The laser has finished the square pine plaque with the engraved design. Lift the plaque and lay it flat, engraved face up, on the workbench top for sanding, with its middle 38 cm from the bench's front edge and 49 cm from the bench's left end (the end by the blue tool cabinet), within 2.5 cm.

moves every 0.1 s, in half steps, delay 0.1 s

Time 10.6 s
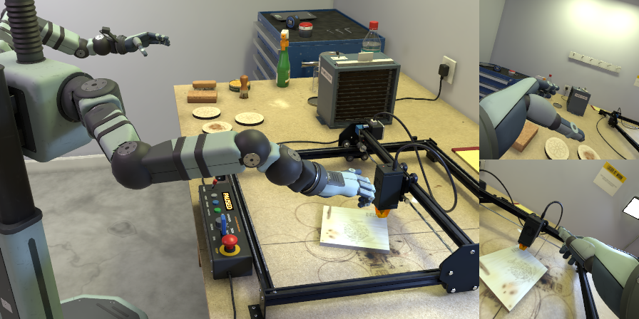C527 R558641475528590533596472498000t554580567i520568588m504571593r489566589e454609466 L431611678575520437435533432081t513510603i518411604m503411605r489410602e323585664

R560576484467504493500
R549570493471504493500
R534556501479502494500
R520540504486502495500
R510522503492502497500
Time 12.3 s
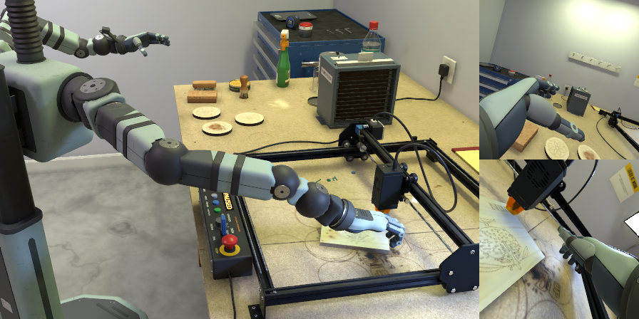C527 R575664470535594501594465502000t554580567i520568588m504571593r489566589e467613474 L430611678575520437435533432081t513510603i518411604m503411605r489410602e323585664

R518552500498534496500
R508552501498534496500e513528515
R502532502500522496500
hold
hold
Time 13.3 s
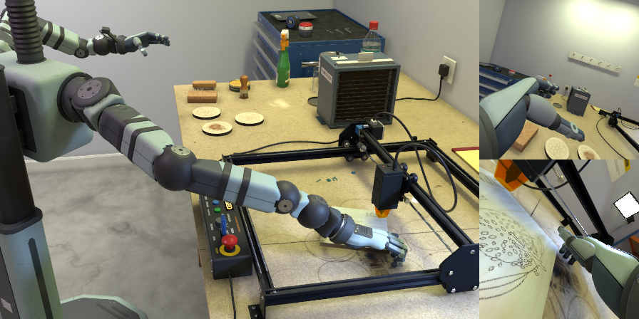C527 R578674469537592492591462482000t554580567i520568588m504571593r489566589e469618478 L430611678575520437435533432081t513510603i518411604m503411605r489410602e323585664

R498496500
hold
hold
hold
hold
R495496506
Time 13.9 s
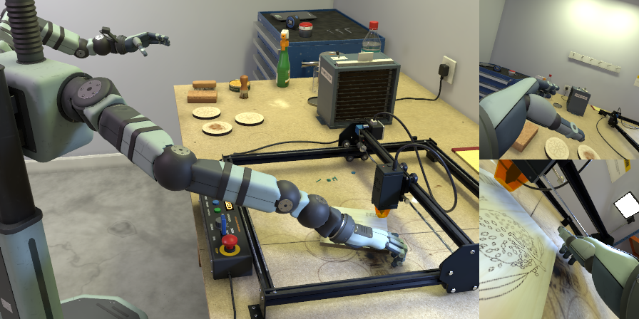C527 R578674470537593492591462482000t554580567i520568588m504571593r489566589e469618477 L431611678575520437435533432081t513510603i518411604m503411605r489410602e323585664

R492496515500500502500
R487496529
R482496540
R473496550
R465496553
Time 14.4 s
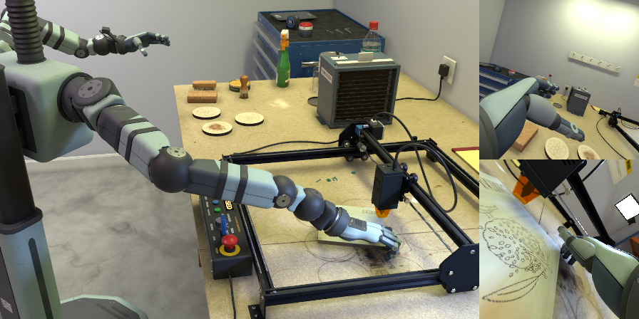C527 R576674476536593492591463482000t554580567i520568588m504571593r489566589e467618476 L431611678575520437435533432081t513510603i518411604m503411605r489410602e323585664

R453496548
R448494537
R457496532
R473498531
R491498527i500500499
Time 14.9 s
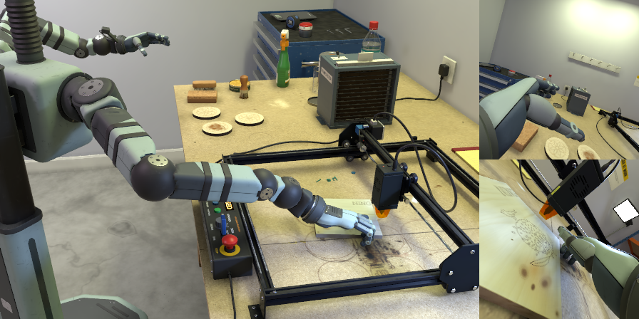C527 R565673487536593492591463482000t554580567i520568588m504571593r489566589e459619470 L430611678575520437435533432081t513510603i518411604m503411605r489410602e323585664

R504496519
R507486507e506504505
R500474496
R493464505500492498500
R487462525498484498500
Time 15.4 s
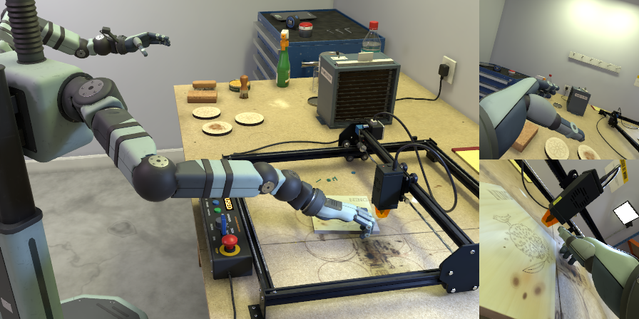C527 R565670490536593493591463482000t554580567i520568588m504571593r489566589e460620471 L431611678575520437435533432081t513510603i518411604m503411605r489410602e323585664

R478468556498474500500
R471478584500466500500
R476492598500462500500
R484502597500462500500
R500512576500468500500
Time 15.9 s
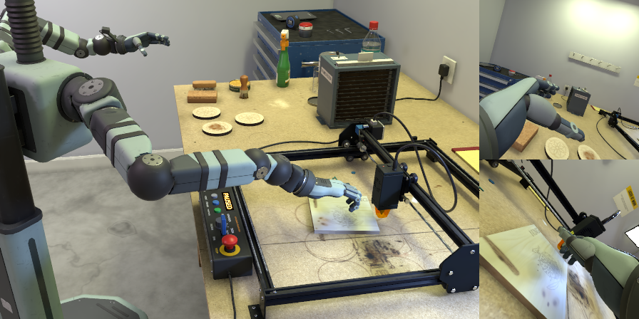C527 R561665509537593502592463508000t554580567i520568588m504571593r489566589e458618469 L430611678575520437435533432081t513510603i518411604m503411605r489410602e323585664

R511516549502476500500
R512510523
hold
hold
hold
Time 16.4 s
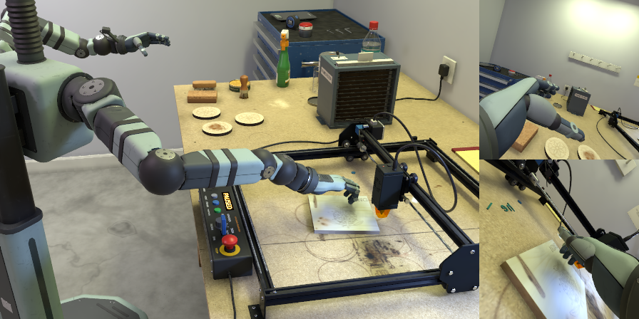C527 R563668518536593508591463520000t554580567i520568588m504571593r489566589e463617472 L431611678575520437435533432081t513510603i518411604m503411605r489410602e323585664

hold
R510510503500500496500
R525518507501502494500
R543516510503502492500
R557508514503500492500
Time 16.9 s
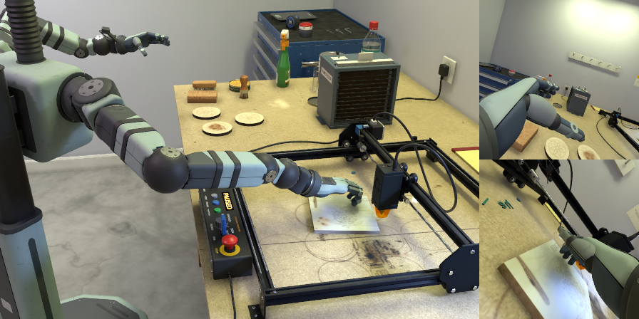C527 R566670519539592508590460519000t554580567i520568588m504571593r489566589e465617474 L431611678575520437435533432081t513510603i518411604m503411605r489410602e323585664

R561506512503500494500
R559504512
R547504509
R535504508500500498500
R518508502
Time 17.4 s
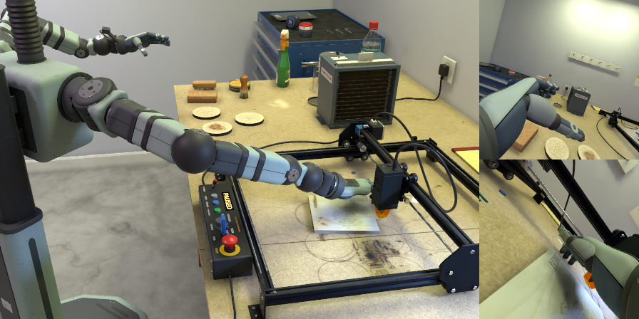C527 R582672522542590509588457519000t554580567i520568588m504571593r489566589e477612485 L431611678575520437435533432081t513510603i518411604m503411605r489410602e323585664

R504510500
R490508497
R482506496
R471500493500500502500
R457496488498500504500
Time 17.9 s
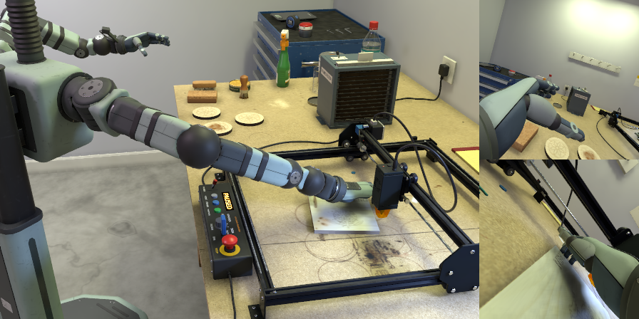C527 R582674522543590509588456519000t554580567i520568588m504572593r489566589e480611488 L431611678575520437435533432081t513510603i518411604m503411605r489410602e323585664

R440494480497500508500
R424490472497500512500i500500501e439532444
R417488466496500516500i500499501m500498500
R417488464496500516500m500499500
R417490464496500516500
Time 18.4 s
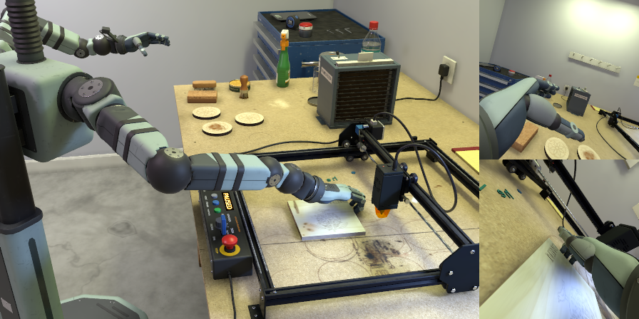C527 R564673516533594507592466519000t554580567i520568588m504570593r489566589e466618475 L431611678575520437435533432081t513510603i518411604m503411605r489410602e323585664

R417492464496500516500m500501500
R417494466496500516500
R419494468497500514500
R428496475i500500499
R438498480
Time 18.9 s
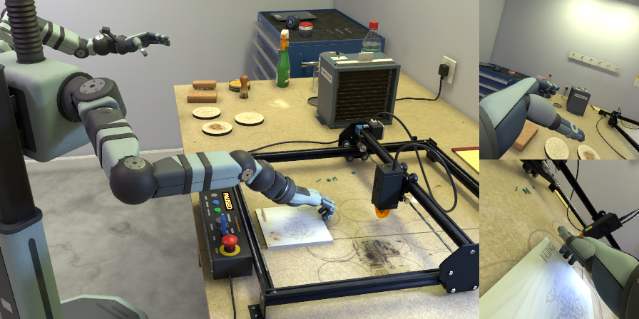C527 R543672507521598504596478520000t554580567i520567589m504571593r489566589e450618465 L431611678575520437435533432081t513510603i518411604m503411605r489410602e323585664

R453500487e459510488
R469498493500502502500
R484490494507510509500
R496482496515520514500
R503480494518526518500
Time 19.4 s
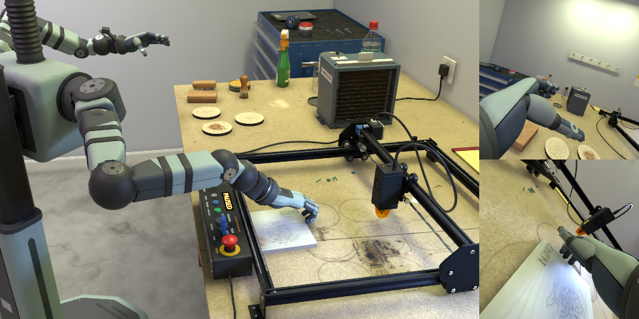C527 R534671504517598507597482515000t554580567i520567588m504571593r489566589e441618462 L430611678575520437435533432081t513510603i518411604m503411605r489410602e323585664

R500480496518526518500
R501478494518528520500
R499478494516528520500
R499478494516528518500
R497480494516526518500
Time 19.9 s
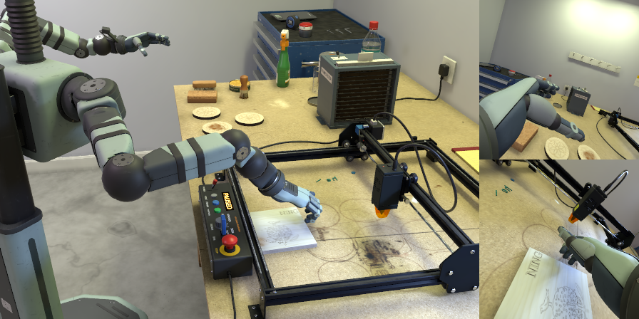C527 R534666503504598520599498488000t554580567i520567588m504571593r489566589e448615463 L431611678575520437435533432081t513510603i518411604m503411605r489410602e323585664

R497480494518526518500
R495482493516524518500
R494488495511516511500
hold
hold
